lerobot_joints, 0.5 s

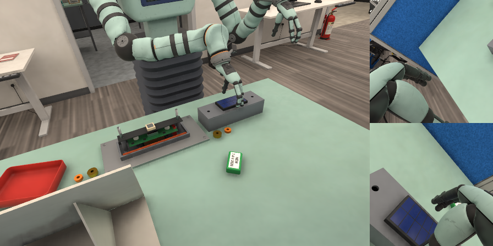R joints 51 5 -54 76 40 -98 95, 502 57 929, -1 0 -100, 100 0 -1, 81, tips 13 -10 103, 17 89 104, 3 85 106. L joints 17 17 18 128 74 -140 54, 414 330 1054, 0 0 -100, -100 0 0, 81, tips 13 10 103, 18 -89 104, 3 -90 105. Torso joints 358. Base. Camera 1010 -301 1293, -75 27 -60, 40 91 -9
{"right_j1.pos": 50.8, "right_j2.pos": 5.4, "right_j3.pos": -53.9, "right_j4.pos": 76.4, "right_j5.pos": 39.7, "right_j6.pos": -97.8, "right_j7.pos": 95.2, "right_grip.pos": 100, "right_thumb_x.pos": 12.7, "right_thumb_y.pos": -10.0, "right_thumb_z.pos": 103.2, "right_index_x.pos": 17.4, "right_index_y.pos": 89.0, "right_index_z.pos": 104.3, "right_middle_x.pos": 3.3, "right_middle_y.pos": 84.7, "right_middle_z.pos": 105.6, "left_j1.pos": 17.0, "left_j2.pos": 17.1, "left_j3.pos": 18.2, "left_j4.pos": 127.7, "left_j5.pos": 74.5, "left_j6.pos": -139.6, "left_j7.pos": 53.7, "left_grip.pos": 100, "left_thumb_x.pos": 12.7, "left_thumb_y.pos": 10.3, "left_thumb_z.pos": 103.3, "left_index_x.pos": 17.8, "left_index_y.pos": -89.0, "left_index_z.pos": 104.3, "left_middle_x.pos": 3.4, "left_middle_y.pos": -89.5, "left_middle_z.pos": 105.2, "t1.pos": 358.2, "forward.pos": 0.0, "left.pos": 0.0, "turn_left.pos": 0.0}

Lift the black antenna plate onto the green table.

{"right_j1.pos": 50.8, "right_j2.pos": 5.4, "right_j3.pos": -53.9, "right_j4.pos": 76.4, "right_j5.pos": 39.7, "right_j6.pos": -97.8, "right_j7.pos": 95.2, "right_grip.pos": 75, "right_thumb_x.pos": 12.8, "right_thumb_y.pos": -10.1, "right_thumb_z.pos": 103.2, "right_index_x.pos": 13.3, "right_index_y.pos": 89.0, "right_index_z.pos": 104.3, "right_middle_x.pos": 5.6, "right_middle_y.pos": 36.8, "right_middle_z.pos": 62.3, "left_j1.pos": 17.0, "left_j2.pos": 17.1, "left_j3.pos": 18.2, "left_j4.pos": 127.7, "left_j5.pos": 74.5, "left_j6.pos": -139.6, "left_j7.pos": 53.7, "left_grip.pos": 100, "left_thumb_x.pos": 12.7, "left_thumb_y.pos": 10.3, "left_thumb_z.pos": 103.3, "left_index_x.pos": 17.8, "left_index_y.pos": -89.0, "left_index_z.pos": 104.3, "left_middle_x.pos": 3.4, "left_middle_y.pos": -89.5, "left_middle_z.pos": 105.2, "t1.pos": 358.2, "forward.pos": 0.0, "left.pos": 0.2, "turn_left.pos": 0.0}
